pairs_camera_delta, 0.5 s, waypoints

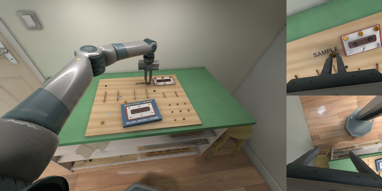R 543 91 227, 0 71 70, -98 -15 15, 128. L 34 -95 823, 0 71 70, 100 3 -3, 16. Base. Head 12 44. Camera 544, 0 -71 -70

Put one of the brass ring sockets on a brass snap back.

R: position x=+0 y=+0 z=+0 rotation rx=+0.1 ry=+0.1 rz=-0.1 | L: position x=-1 y=+8 z=-92 rotation rx=-0.2 ry=-1.1 rz=-0.9 grip=-16 | base forward=+0 left=+0 turn_left=+0.0
